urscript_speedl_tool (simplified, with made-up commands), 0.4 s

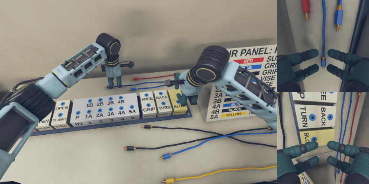R 170 445 316, -4 95 29, -12 -30 95, 16, tips 19 -16 109, 19 16 109, -19 16 109, -19 -16 109. L -110 525 430, 0 100 0, 12 0 -99, 16, tips 19 16 109, 19 -16 109, -19 -16 109, -19 16 109. Base. Head 0 54. Camera 556, 0 81 58, 100 0 0

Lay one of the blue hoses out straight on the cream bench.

right: speedl(in_tool([0.000, 0.000, 0.000, 0.00, 0.00, 0.00]), a=5)
right: rq_move(217)
right: set_thumb([0.000, 0.000, 0.000])
right: set_index([0.000, 0.000, 0.000])
right: set_middle([0.000, 0.000, 0.000])
right: set_ring([0.000, 0.000, 0.000])
left: speedl(in_tool([0.008, 0.006, 0.053, 0.00, 0.00, 0.00]), a=5)
left: rq_move(218)
left: set_thumb([0.000, 0.000, 0.000])
left: set_index([0.000, 0.000, 0.000])
left: set_middle([0.000, 0.000, 0.000])
left: set_ring([0.000, 0.000, 0.000])
set_base([0.000, 0.000, 0.000])
set_head([0.00, 0.00])
